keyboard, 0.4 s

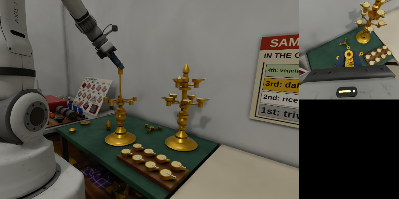R -138 1 770, 58 77 27, 42 0 -91, 22. Camera 369, 1 20 98, 100 -3 0

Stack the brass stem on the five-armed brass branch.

> f52 x12
